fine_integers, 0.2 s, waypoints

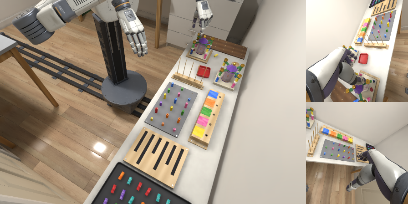R 504 -149 1088, 0 0 -100, 100 0 0, 96, tips 15 -12 123, 21 106 124, 4 106 125, -13 107 122, -28 104 102. L 495 260 1014, -1 1 -100, -95 32 1, 48, tips 15 -3 124, 16 -89 125, 6 -44 74, -10 -40 67, -21 -39 60. Base. Camera 1014 -471 1517, -44 38 -81, 61 79 4
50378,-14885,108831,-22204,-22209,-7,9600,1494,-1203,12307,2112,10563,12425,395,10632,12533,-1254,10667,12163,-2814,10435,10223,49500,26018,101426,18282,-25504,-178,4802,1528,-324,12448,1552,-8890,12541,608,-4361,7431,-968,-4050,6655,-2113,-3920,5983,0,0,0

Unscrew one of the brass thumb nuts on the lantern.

50375,-14877,108816,-22212,-22212,3,9600,1492,-1201,12307,2112,10562,12425,393,10631,12533,-1256,10666,12164,-2815,10434,10224,47279,30376,100926,12952,-28575,-59,3115,1528,-1624,12448,1552,-7690,12541,610,-4360,7419,-999,-3986,6673,-2105,-3916,5963,-22,-13,2
